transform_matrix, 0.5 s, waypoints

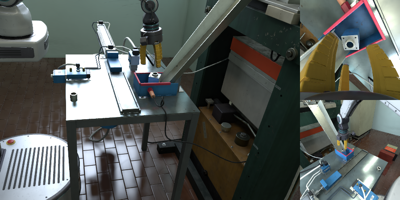R 604 -109 131, 17 -4 -98, -92 36 -17, 65. Camera 267 -1125 564, 27 82 -50, 96 -26 10
matrix: -0.358 -0.918 0.172 0.604 -0.933 0.358 -0.035 -0.109 -0.029 -0.174 -0.984 0.131; gripper: 0.065

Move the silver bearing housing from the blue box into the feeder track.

matrix: -0.519 -0.853 0.053 0.610 -0.854 0.520 -0.008 -0.108 -0.021 -0.050 -0.999 0.119
